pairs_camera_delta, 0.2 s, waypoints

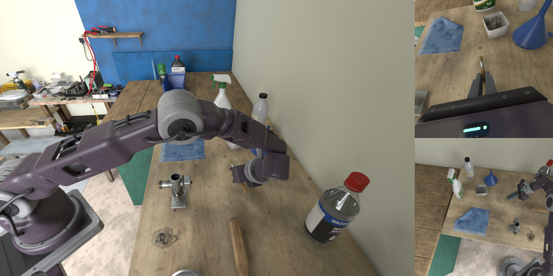R 109 125 647, -18 22 96, 96 -17 22, 10. Camera 539, 0 -79 -61

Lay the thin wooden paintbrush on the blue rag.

position x=-31 y=-37 z=+5 rotation rx=+0.5 ry=+2.4 rz=+1.8 grip=-10
